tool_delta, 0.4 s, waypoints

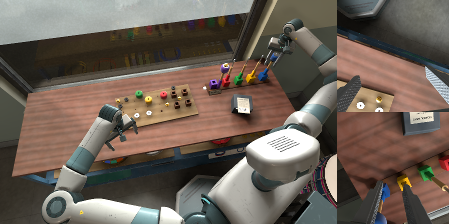R 620 914 856, 1 100 1, -92 1 39, 40. L -230 923 363, 0 100 0, -77 0 -63, 128. Base. Camera 1176, -1 87 49, 100 1 0

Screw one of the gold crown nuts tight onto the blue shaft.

R621607539499502533500 L500500500500500500500 B500500500
